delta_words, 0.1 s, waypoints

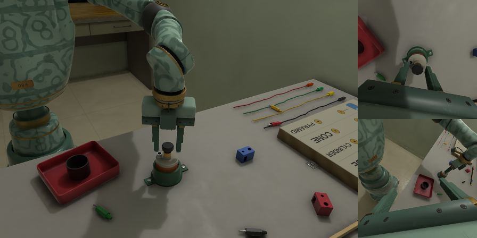R -381 191 448, 52 66 54, 86 -41 -32, 110. L -6 388 485, 0 100 1, 100 0 1, 40. Base. Camera 484, 3 54 84, 100 -5 0

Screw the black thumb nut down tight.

R right 0 L right 0 ccw 15 B500499500
